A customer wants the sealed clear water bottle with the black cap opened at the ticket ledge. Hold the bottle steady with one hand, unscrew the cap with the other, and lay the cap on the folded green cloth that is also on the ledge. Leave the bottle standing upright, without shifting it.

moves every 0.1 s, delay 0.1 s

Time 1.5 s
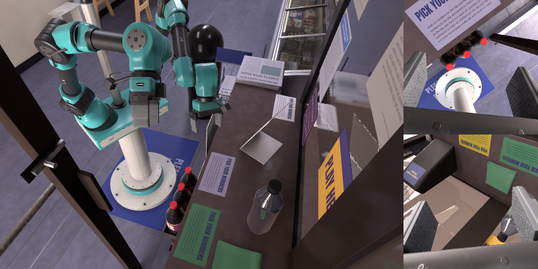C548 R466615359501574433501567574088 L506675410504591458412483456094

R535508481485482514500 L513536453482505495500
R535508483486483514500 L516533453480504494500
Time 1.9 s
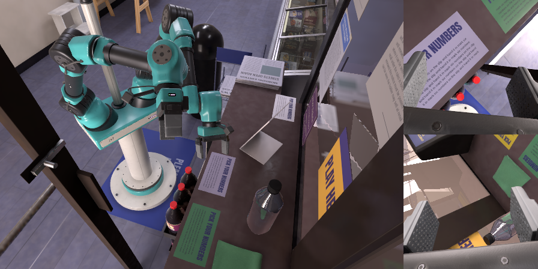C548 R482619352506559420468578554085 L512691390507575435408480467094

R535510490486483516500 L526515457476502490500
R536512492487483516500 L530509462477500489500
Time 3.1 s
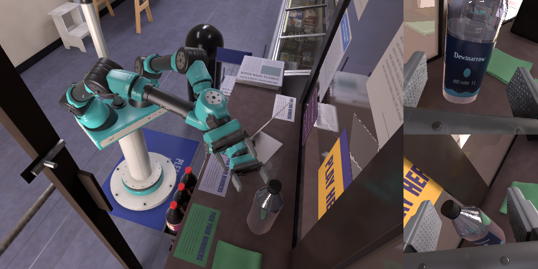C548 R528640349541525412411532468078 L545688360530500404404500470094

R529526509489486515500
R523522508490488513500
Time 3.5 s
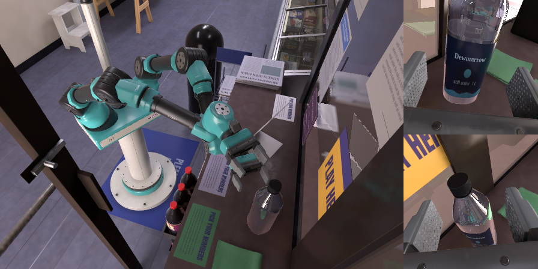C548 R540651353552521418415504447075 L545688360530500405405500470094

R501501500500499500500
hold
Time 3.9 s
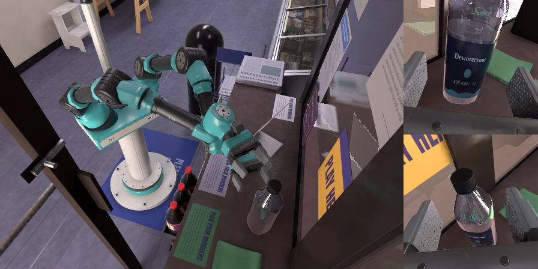C548 R540652353553521418416504446075 L545688360530500405405500470094

L507503474500497500500
L510505463500497500500
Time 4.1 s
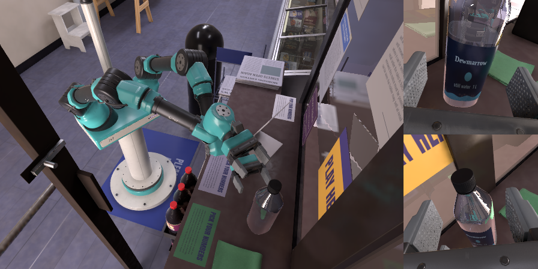C548 R540652353553521418416504446075 L547688356531500405405500469094

L513503460500497500500
L513502462
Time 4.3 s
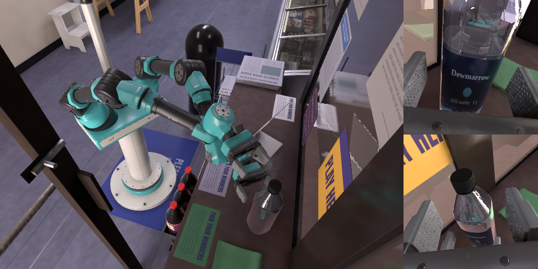C548 R540652353553521418416504446075 L549689348533500406406500467094

L510501468500498500500
L508500480
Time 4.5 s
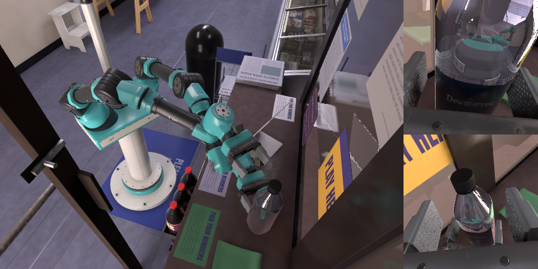C548 R540652353553521418416504446075 L552689340534501406406500466094

L504500490
hold
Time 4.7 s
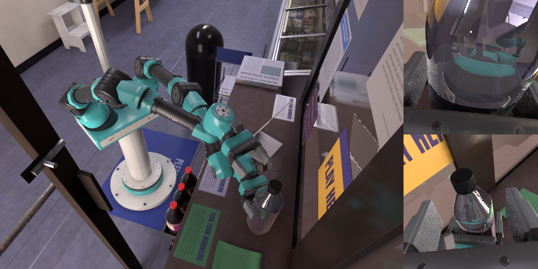C548 R540652353553521418416504446075 L553689336535500406406500465094

hold
L500500500500500499460
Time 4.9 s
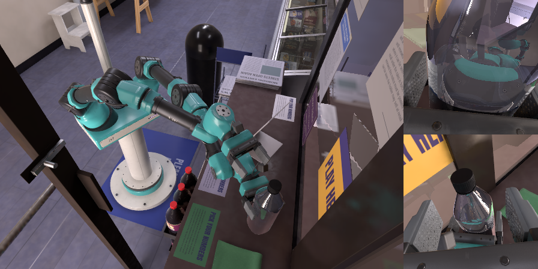C548 R540652353553521418416504446075 L554689336535500406406500465094

L500500500500500499460
L500500500500500500460
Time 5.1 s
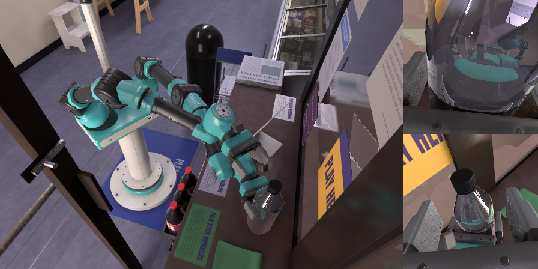C548 R540652353553521418416504446075 L553689336535500406406501465088

L500500500500500500460
L500500501500500500490
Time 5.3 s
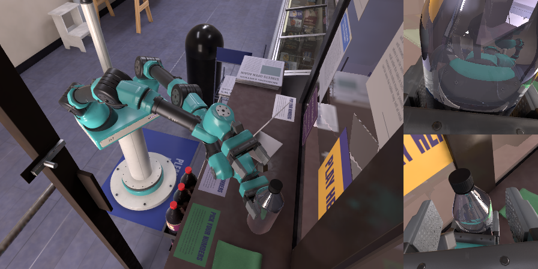C548 R540652353553521418416504446075 L553689336535500406406500465080

L500500501500500500490
L499500501499500500490
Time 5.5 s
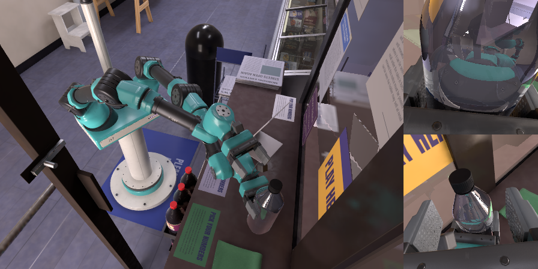C548 R540652353553521418416504446075 L553689336535500406406501465080

L497499503498500498500
L494498504496500495500
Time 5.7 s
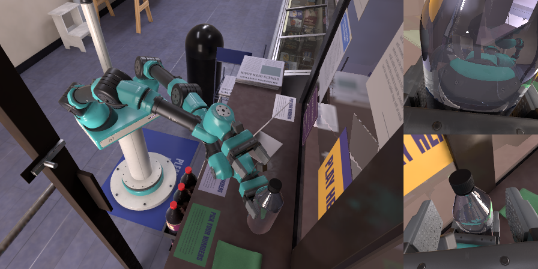C548 R540652353553521418416504446075 L553689336535499406406501465080

L493497505496500494500
L494497505497500495500
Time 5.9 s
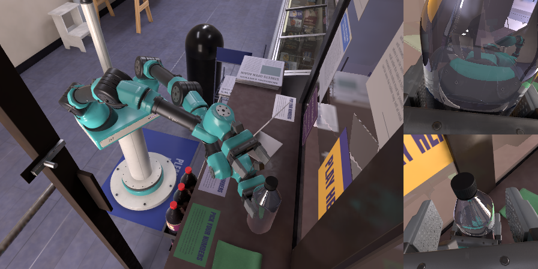C548 R540652353553521418416504446075 L552688337535494407406504465080

hold
L499499501
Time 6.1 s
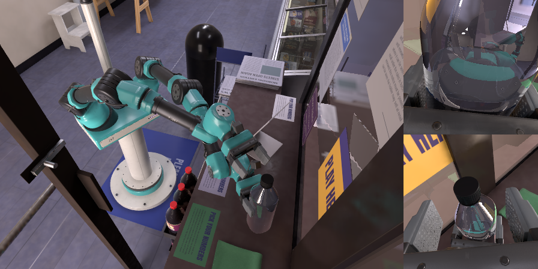C548 R540652353553521418416504446075 L550688338535491407407506465080

hold
hold
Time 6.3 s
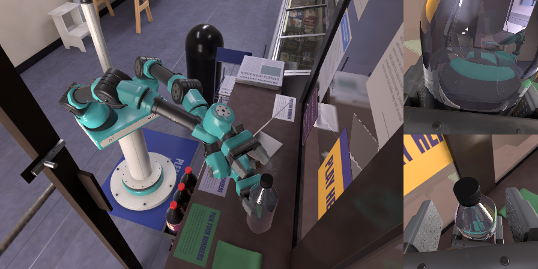C548 R540652353553521418416504446075 L550688338535491407407506465080

R510500490500500500487
R519501479499499499473
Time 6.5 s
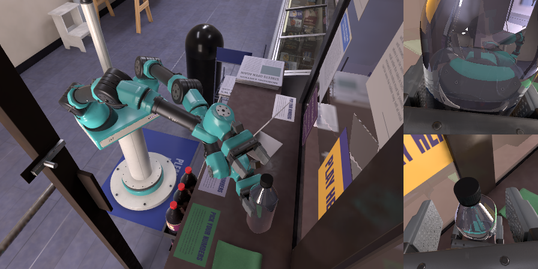C548 R540651352553521418416504446075 L550688338535491407407506465080

R520504476
R515503479499500499460
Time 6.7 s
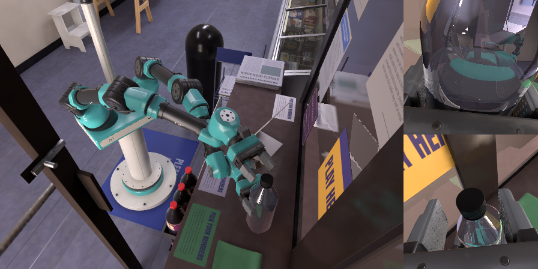C548 R546652346554521418416504446051 L550688338535491407407506465080

R509503489499500500460
R503500496499500500460
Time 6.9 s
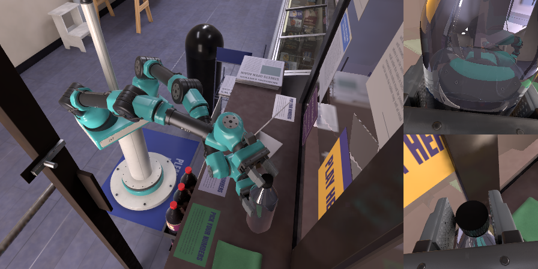C548 R548653343554520418416504446035 L551688338535492407407506465080

R500499499
R500499500499498500500
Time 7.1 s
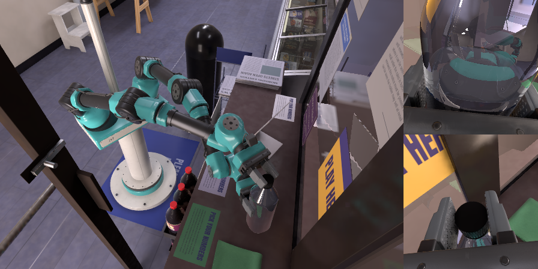C548 R548653343554521418416504446034 L550688338535492407407506465080

R502498500498489500500
R503499501498478501500
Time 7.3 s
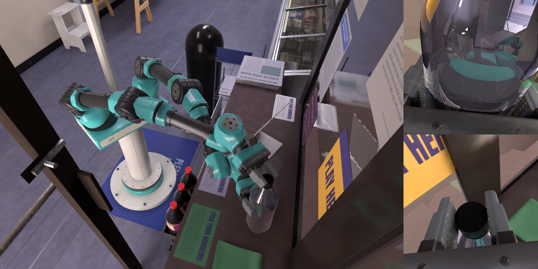C548 R548653343556520420417504444034 L551688338536492407407506464080

R503499502497469502500
R503499504496466502500
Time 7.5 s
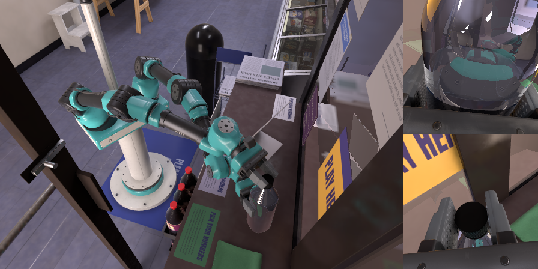C548 R549653343568520429427503431034 L551688338538490408408506461080

R503499504496466502500
R503499505496467502500
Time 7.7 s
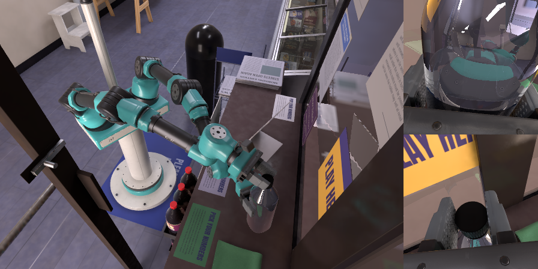C548 R549653344582520446445501416034 L551688338537490408408506462079

R503499504496474502500
R502499503498482501510
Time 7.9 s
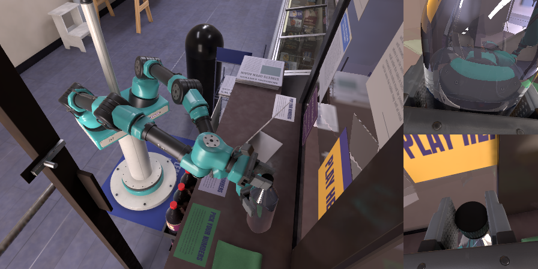C548 R550653345592520466466498406034 L551688338535491407407506465079

R501500502499491500500
hold
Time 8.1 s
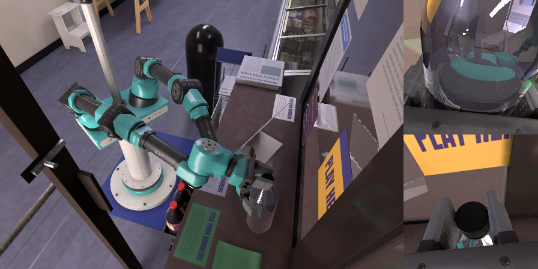C548 R550653345595521476476497403041 L550688338535492407407506465079

hold
R500500499499501500500
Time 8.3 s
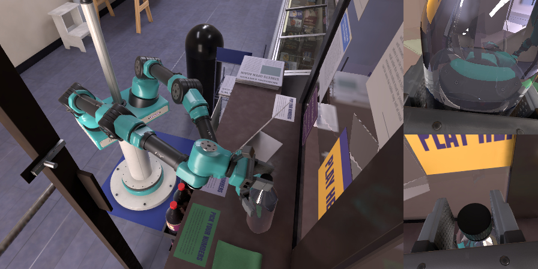C548 R550653345595520476477496403044 L550688338535491407407506465079

R500499498500507499500
R500499498501514499500
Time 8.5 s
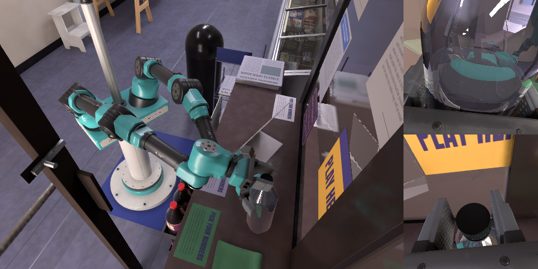C548 R550653345594519472473496404044 L550688338535491407407506465079

R500500499502518499500
R499501498502522499500
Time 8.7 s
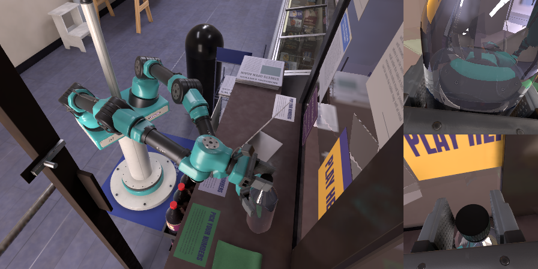C548 R550653344591520464463497407044 L550688338535491407407506465079

R498500497502526498500
R498499498502529498500
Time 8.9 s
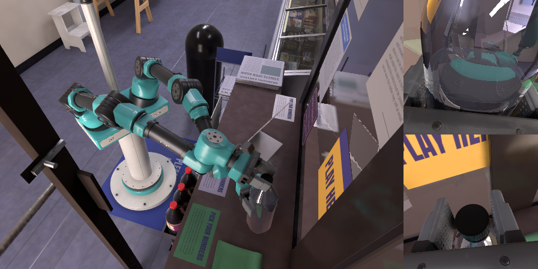C548 R550653344584519449448500415044 L550688338535491407407506465079

R498500498502531499500
R497501498503530499460
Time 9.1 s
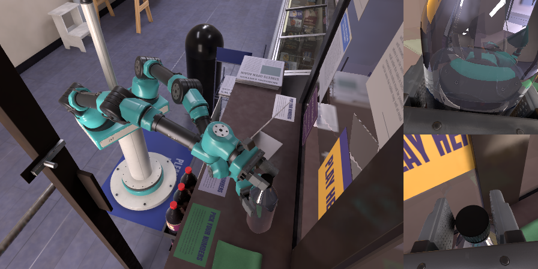C548 R549652343571519432431502428044 L550688338535491407407506465079

R498502500502520499460
R499501501501508500460
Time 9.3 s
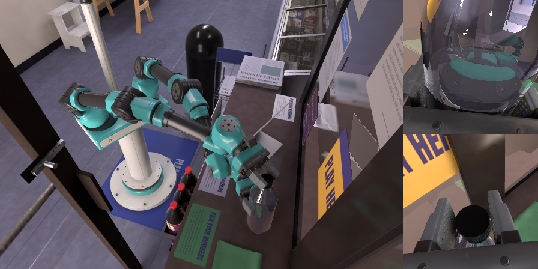C548 R549653343557520420418504443036 L550688338535491407407506465079

L500499500500500499500
R500500501499499500500
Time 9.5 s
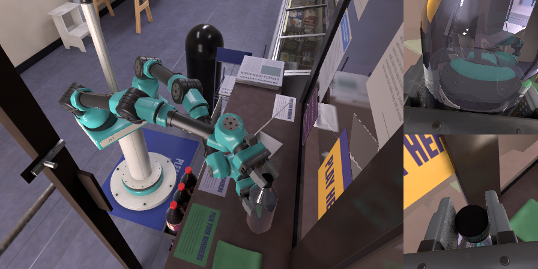C548 R548653343554520418416505445034 L550688338535491407407506465079

R501500501499489501500 L500499500
R502500501498478502500
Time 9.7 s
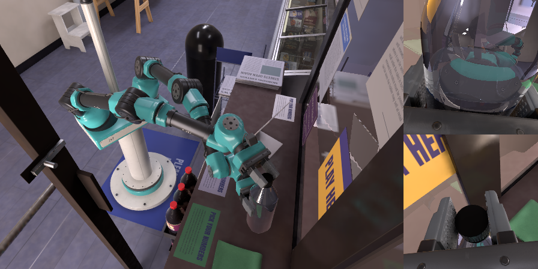C548 R549653343556519420418504443034 L550688338535491407407505465079

R502500503498472502500
R502500504497470502500
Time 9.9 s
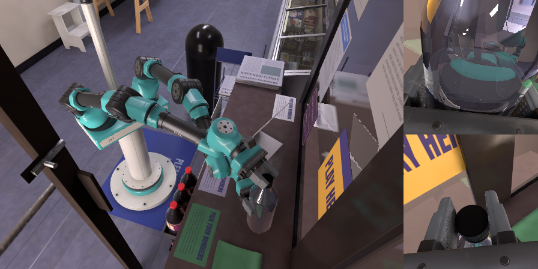C548 R549653343570519431430502429034 L550688338535491407407506465079

R502501504497470502500
R501501504497471502500
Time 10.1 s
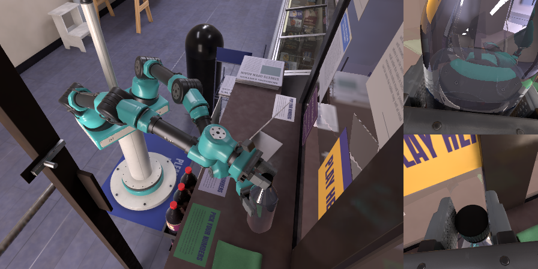C548 R550653344583519448447500415034 L551688338535491407407506465079

R501501504497476502500
R500501503498483502510
